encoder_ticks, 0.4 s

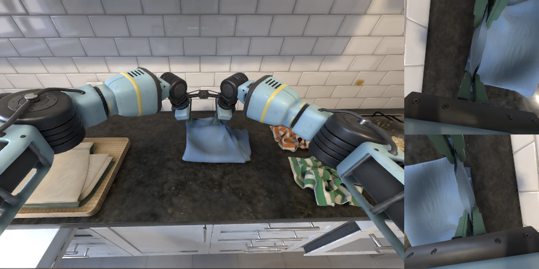R joints 99 13 -80 58 75 -71 -48, 674 -61 1017, 34 21 -92, 94 1 35, 7. L joints 110 11 -103 57 94 -60 -46, 671 50 1019, 34 -21 -92, -94 1 -35, 7. Torso joints 483. Base. Head 0 42. Camera 141 0 1412, 74 0 -67, 0 -100 0
3179,2193,1133,2702,2905,1245,1503,7,3302,2178,880,2702,3123,1369,1523,7,483,0,0,2048,2049,2525

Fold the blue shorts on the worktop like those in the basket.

3147,2124,1133,2540,2870,1344,1416,4,3237,2113,890,2543,3092,1435,1434,4,483,0,0,2048,2048,2525
